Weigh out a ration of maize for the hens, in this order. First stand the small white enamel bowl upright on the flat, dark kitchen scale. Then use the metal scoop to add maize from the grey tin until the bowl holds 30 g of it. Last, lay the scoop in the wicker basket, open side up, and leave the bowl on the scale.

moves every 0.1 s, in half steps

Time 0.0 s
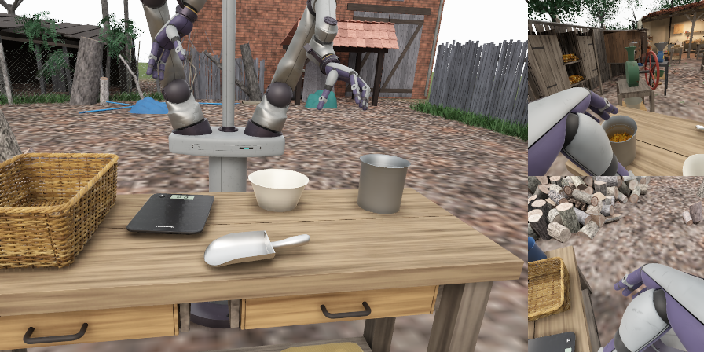C519 R428506526510582444420540544106t516488636i528615637m506616638r482616634 L553529517481583448422519560106t517512636i528385637m505384638r482384634

hold
R498502498498496502500t500506501i499494501m500494500r501494500
R496506494495492508500t500511501i499489501m500488500r501488500
R491514489491484515500t500511501i499488500m500488500r501488500
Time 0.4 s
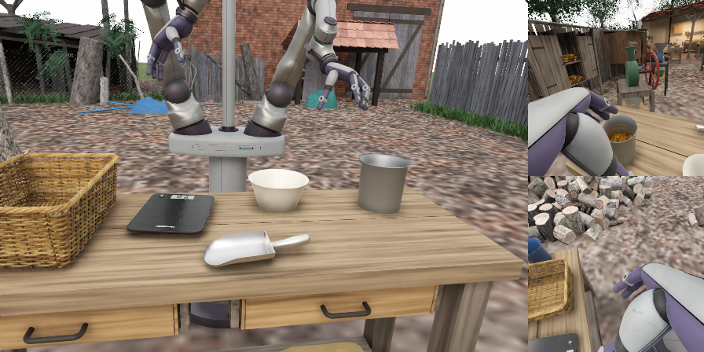C519 R427507525509581442416538539094t517496637i528606639m505607638r483607634 L553529517481583448422519560106t517512636i528385637m505384638r482384634

R489520483488474523500t500512500i499490500m500488500r501489500
R488524475484464529500t500511500i499490500m500488500r501489500
R498526468482456533500t500511500i499489500m500488500r501489500
R507526465483450535500t500511500i499490500m500488500r501489500
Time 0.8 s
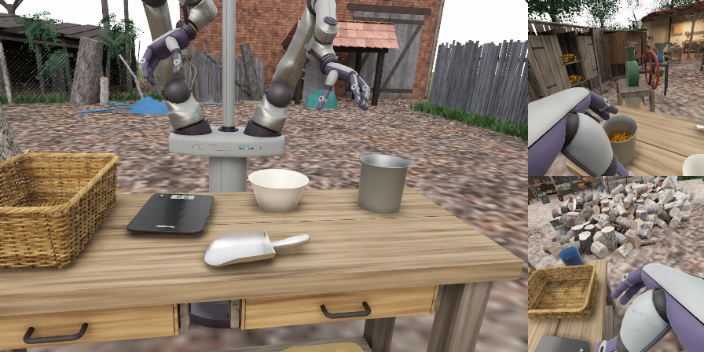C519 R426512518510575435402520508066t517510637i526592638m505592638r484593634 L553529517481583448422519560106t517512636i528385637m505384638r482384634

R521524462485446535500t500510500i499490500m500488500r501488500
R531524462488446533500t500509500i499489500m500493500r501489500
R545526462490446533500t500508500i500495500m500495500r500495500
R555528464490444533500t500502500i500495500m500497500r500497500
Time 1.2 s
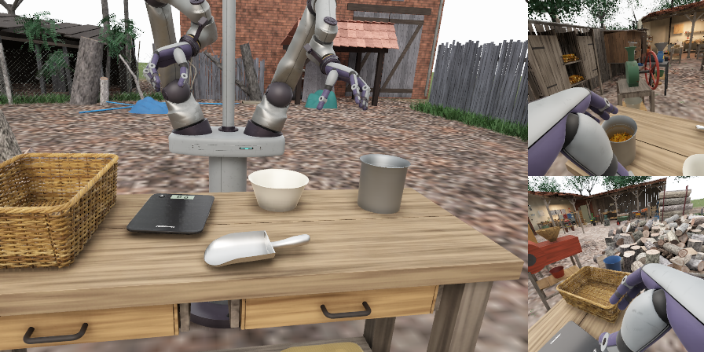C519 R432517511517573434404497472046t517520637i525582638m506583638r485582634 L553529517481583448422519560106t517512636i528385637m506384638r482384634

R564528465492444533500t500503500m500497500
R572534466494442533500t500504499i500494499m500498499
R578536470496442530500t500502500i500499500m500499500
R582540474498444530500i500501500
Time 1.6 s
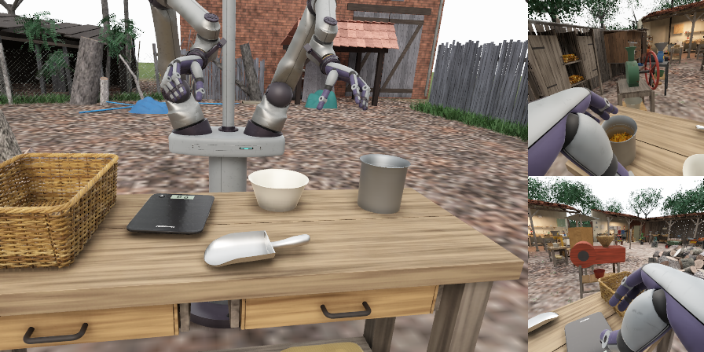C519 R450525504527577442433472431039t517524637i525578638m506580638r486581634 L553529517481583448422520560106t517512636i528385637m506384638r482384634

R589546477500442532500
R589550481500444532500
R589556485500444532500
R589562487500442532500
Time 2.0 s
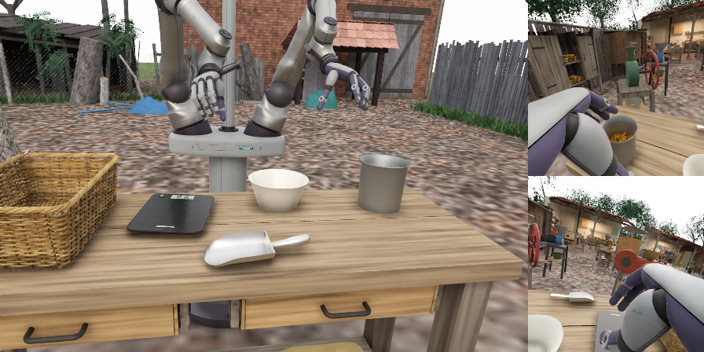C519 R467536501529584453470462413040t517523637i525580638m506580638r486581634 L553529517481583448422520560106t517512636i528385637m505384638r482384634

R589564489500442532500
R586568492500444532500
R582570494498446530500
R574570494498448528500
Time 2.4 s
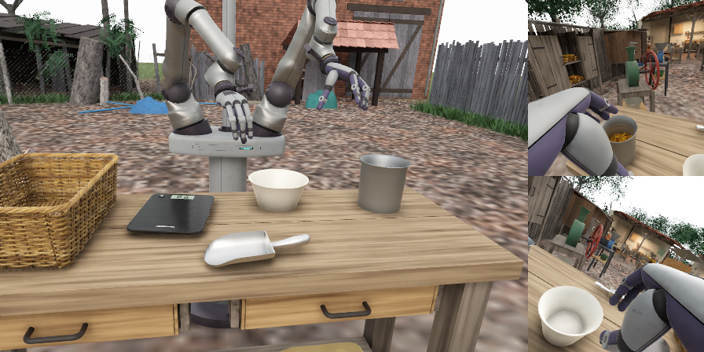C519 R486551500525591466519461410040t517523637i525580638m505580638r486581634 L553529517481583448422520560106t517512636i528385637m506384638r482384634

R562562495498454526500
R546550497500466520500
R530534498499476512500
R516518497498486506500
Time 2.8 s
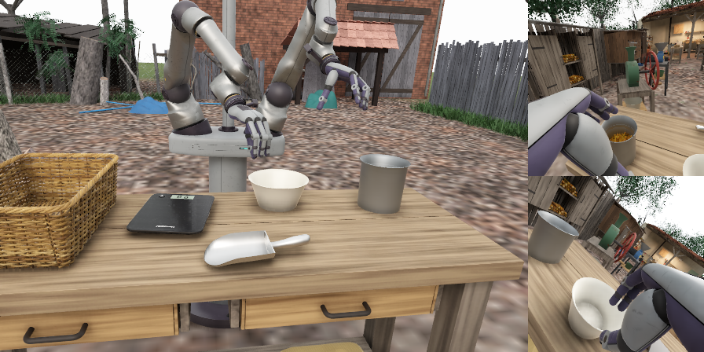C519 R496563500519594471549465420040t517523637i525580638m506580638r486581634 L553529517481583448422520560106t517512636i528385637m505384638r482384634

hold
R502500500
hold
Rt500501500i500498500m500499500r500499500
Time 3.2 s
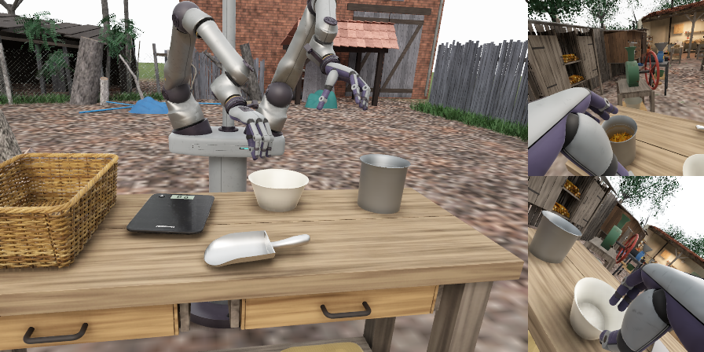C519 R497563500518594471551466421040t517523637i525580638m505580638r486581634 L553529517481583448422519560106t517512636i528385637m506384638r482384634

R502504498t500503500r500496500
R504512498t501510498i500494499m500497499
R506524498t500503499i500497499m500499499
R508534497t500508498i500494499m500497499
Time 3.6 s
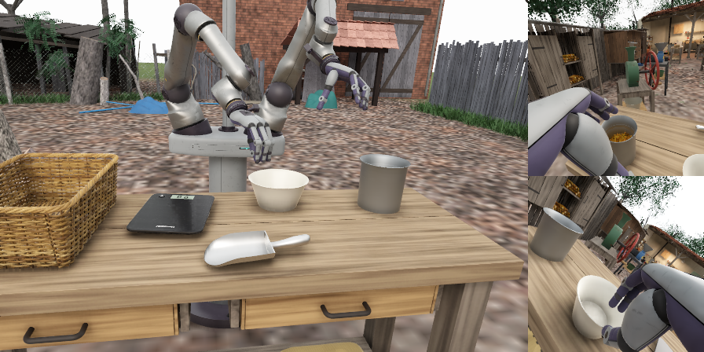C519 R498567500518594471551466421030t517529636i525575637m506577637r486577634 L553529517481583448422519560106t517512636i528385637m506384638r482384634

R512542493t499497501i500501501m500499501
R514550493i500502501
R509548491
R507540491
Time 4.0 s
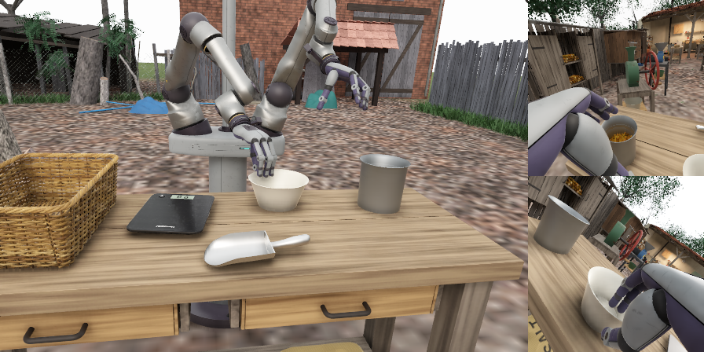C519 R500577498518594471551466421033t516527637i525576638m506576638r486577634 L553529517481583448422519560106t517512636i528385637m506384638r482384634

R506530494
R504520496
R502510498
hold
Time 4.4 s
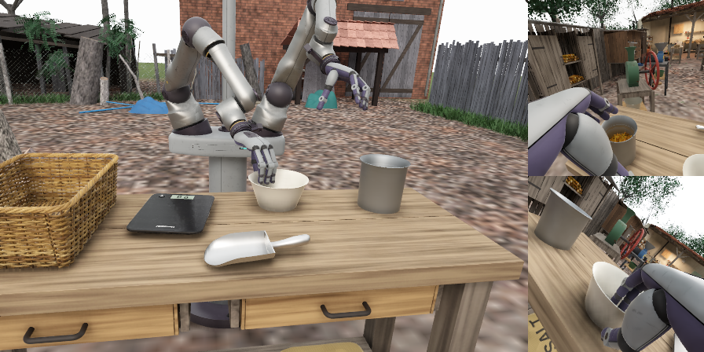C519 R501581497518594471551466421033t516527637i525576638m506576638r486577634 L553529517481583448422519560106t517512636i528385637m506384638r482384634

hold
Rt500501500i500498500m500499500r500499500
Rt500505500i499494500m500494500r501494500
R500500500
Rt500505500i499494500m500494500r501494500
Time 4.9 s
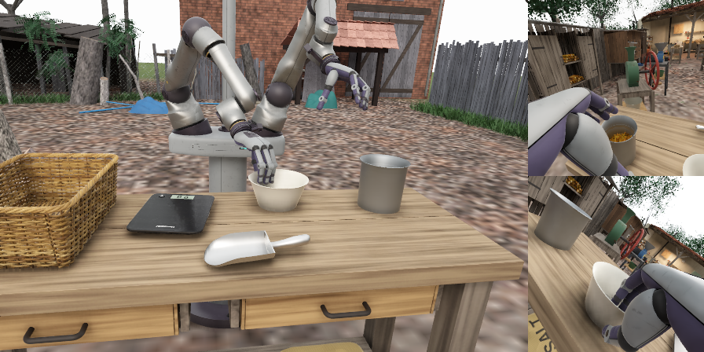C519 R501581497518594471551466421023t516531637i524570638m505571638r486571634 L553529517481583448422519560106t517512636i528385637m506384638r482384634

Rt500504500i499494500m500494500r501494500
Rt500504500i499494500m500494500r501494500
Rt500505500i499494500m500494500r500499500
Rt500505500i499494500m500494500
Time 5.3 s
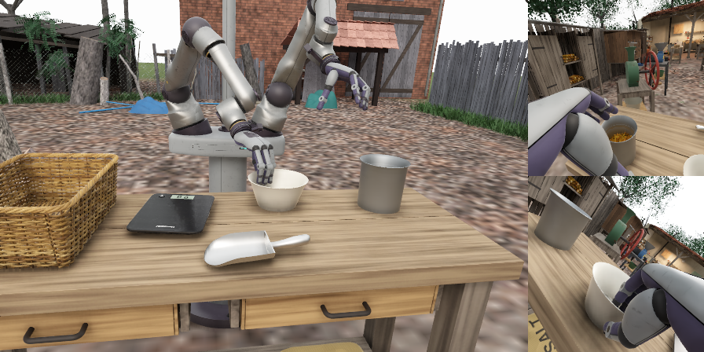C519 R501581497518594471551466421010t516537637i523563638m505564638r487567634 L553529517481583448422519560106t517512636i528385637m505384638r482384634

Rt500505500i499494500m500494500
Rt500505500i500498500m500494500
Rt500505500i500499499m500495500
Rt500505500m500499499
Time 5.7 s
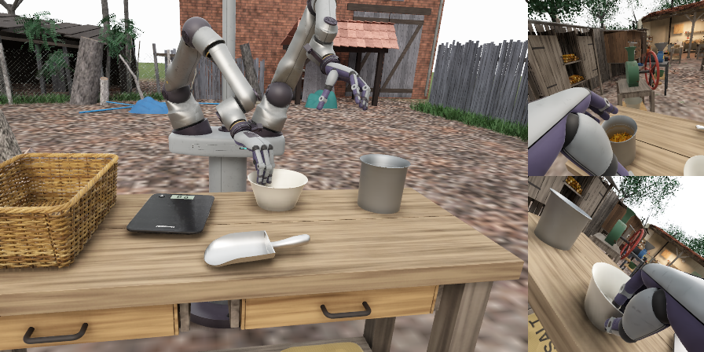C519 R501581497518594471551466421002t517541637i523560639m505558639r487568634 L553529517481583448422519560106t517512636i528385637m506384638r482384634

Rt501508497i499492498m500497498r500498499
Rt502521490i499484494m500492495r500496499
Rt504533483i498477490m500487493r500495498
Rt504534483r500496498
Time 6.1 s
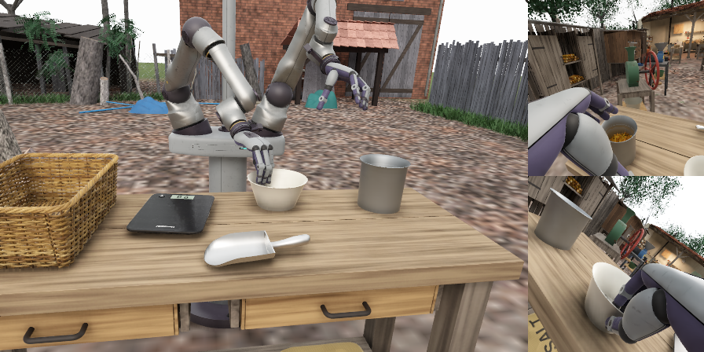C519 R501581497518594471551466421000t517543636i523558638m506557638r487564633 L553529517481583448422519560106t517512636i528385637m506384638r482384634

R498496500498500498500t503526488i499483492m500491495r500498499
R496488498494502496500t503524489i499484493m500492496r500499500
R494476496488502495500
R492464495479504492500
